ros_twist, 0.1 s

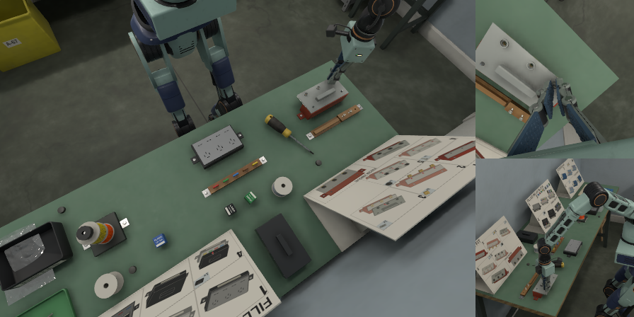R 419 372 68, 0 0 -100, -84 55 0, 8. Base. Camera 681 -218 701, -26 21 -94, 52 85 5

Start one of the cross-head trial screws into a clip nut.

twist: {linear: {x: 0.000, y: 0.000, z: 0.000}, angular: {x: -0.03, y: 0.00, z: -1.68}}
gripper: {position: 0.018}
cmd_vel: {linear: {x: 0.000, y: 0.000}, angular: {z: 0.00}}
